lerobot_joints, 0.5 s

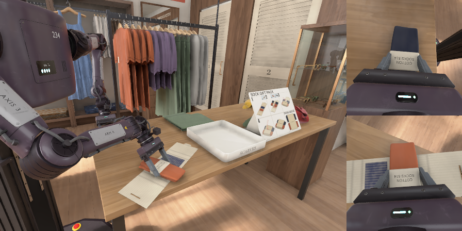R joints 37 3 -81 77 -10 -91 -66, 467 57 20, 54 -30 -79, -48 -88 0, 78. L joints 32 102 -123 115 17 21 -155, 132 336 20, 33 -55 -77, -86 -51 0, 67. Torso joints 798. Base. Camera 522 -526 465, -2 94 -34, 100 3 2
{"right_j1.pos": 36.5, "right_j2.pos": 2.9, "right_j3.pos": -81.5, "right_j4.pos": 76.8, "right_j5.pos": -9.6, "right_j6.pos": -91.2, "right_j7.pos": -65.9, "right_grip.pos": 71, "left_j1.pos": 31.7, "left_j2.pos": 101.8, "left_j3.pos": -123.3, "left_j4.pos": 115.4, "left_j5.pos": 17.5, "left_j6.pos": 21.2, "left_j7.pos": -155.2, "left_grip.pos": 61, "t1.pos": 797.6, "forward.pos": 0.0, "left.pos": 0.0, "turn_left.pos": 0.0}

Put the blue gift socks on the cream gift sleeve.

{"right_j1.pos": 36.3, "right_j2.pos": 3.4, "right_j3.pos": -80.7, "right_j4.pos": 78.8, "right_j5.pos": -10.0, "right_j6.pos": -92.7, "right_j7.pos": -66.2, "right_grip.pos": 68, "left_j1.pos": 31.5, "left_j2.pos": 103.9, "left_j3.pos": -121.8, "left_j4.pos": 117.4, "left_j5.pos": 15.6, "left_j6.pos": 21.2, "left_j7.pos": -155.6, "left_grip.pos": 52, "t1.pos": 797.7, "forward.pos": -0.3, "left.pos": 0.1, "turn_left.pos": 0.0}
